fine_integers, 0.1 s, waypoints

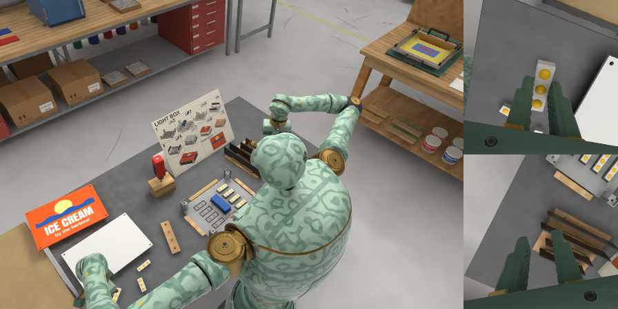R 317 -307 314, -1 0 -100, 70 71 0, 25. L 338 518 107, -1 1 -100, 99 11 -1, 17. Base. Camera -228 554 1305, 46 -51 -73, -70 -71 5
31686,-30732,31407,-11957,-28989,33,2493,33794,51784,10657,-20808,-23311,-12,1693,0,0,0

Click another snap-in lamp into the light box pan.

31716,-30764,31356,-11978,-28903,-29,2493,34300,49800,12446,-20810,-23319,-14,0,0,0,0
